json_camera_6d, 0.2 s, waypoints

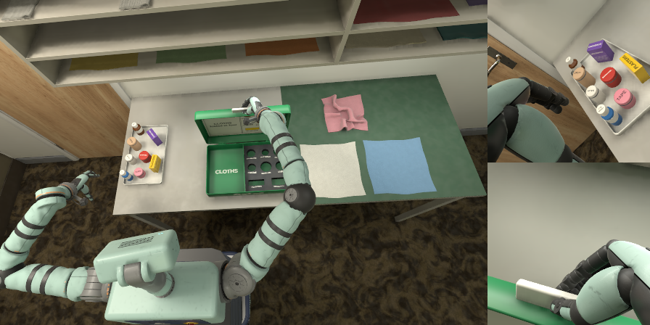R 0 -216 1044, -54 9 84, 7 -99 15, 5, tips 12 31 104, 15 48 106, 3 48 105. L -601 99 1033, 7 39 92, 3 92 -40, 81, tips 13 10 103, 18 -89 104, 3 -90 105. Base. Camera 1209, -7 -39 -92
{"right": {"position": [0.000, -0.216, 1.044], "rotation": [-0.838, -0.139, -0.527, 0.066, -0.986, 0.154], "gripper": 0.005, "thumb": [0.012, 0.031, 0.104], "index": [0.015, 0.048, 0.106], "middle": [0.003, 0.048, 0.105]}, "left": {"position": [-0.601, 0.099, 1.033], "rotation": [0.997, -0.053, -0.056, 0.026, 0.918, -0.397], "gripper": 0.081, "thumb": [0.013, 0.010, 0.103], "index": [0.018, -0.089, 0.104], "middle": [0.003, -0.090, 0.105]}, "base": [0.000, 0.000, 0.000]}

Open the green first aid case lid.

{"right": {"position": [0.000, -0.234, 1.052], "rotation": [-0.841, -0.175, -0.511, 0.084, -0.977, 0.196], "gripper": 0.000, "thumb": [0.015, 0.049, 0.096], "index": [0.017, 0.033, 0.100], "middle": [0.003, 0.042, 0.102]}, "left": {"position": [-0.600, 0.099, 1.033], "rotation": [0.997, -0.053, -0.056, 0.026, 0.918, -0.396], "gripper": 0.081, "thumb": [0.013, 0.010, 0.103], "index": [0.018, -0.089, 0.104], "middle": [0.003, -0.090, 0.105]}, "base": [0.000, 0.001, 0.001]}
